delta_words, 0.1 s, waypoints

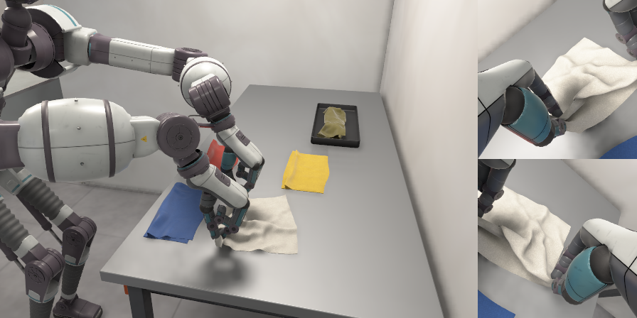R -43 522 699, -17 99 2, 98 17 -8, 0, tips 18 51 151, 25 66 153, 9 56 79. L -5 522 875, -16 99 4, -94 -16 30, 0, tips 23 -48 152, 26 -68 153, 9 -56 79. Base. Camera 1435, 0 44 90, 100 0 0

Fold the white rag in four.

R right 1 down 13 ccw 2 tipright 2t506518493i503483493m500500501 L right 2 down 13 ccw 3 tipright 2t501482493i503517493m500500500 B500500500
